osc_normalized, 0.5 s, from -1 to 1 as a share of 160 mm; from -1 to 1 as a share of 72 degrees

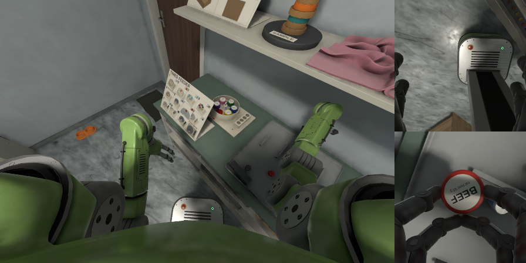R 484 -608 100, -8 -25 -97, -95 31 0, 43, tips 19 -27 147, 18 32 147, -18 6 141, -18 -5 140. L 321 207 183, 0 1 -100, 0 -100 -1, 126, tips 18 74 147, 18 -74 147, -18 -74 147, -18 74 147. Base. Camera 93 -6 786, 53 4 -85, 6 -100 -1

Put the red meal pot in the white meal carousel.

[0.019, 0.017, 0.001, -0.002, 0.001, 0.000, 0.55, 0.000, 0.000, 0.000, 0.000, 0.000, 0.000, 0.000, 0.000, 0.000, 0.000, 0.000, 0.000, 0.021, 0.019, -0.011, -0.002, 0.001, 0.000, -1.00, 0.000, 0.000, 0.000, 0.000, 0.000, 0.000, 0.000, 0.000, 0.000, 0.000, 0.000, 0.000, 0.529, 0.534, 0.003]
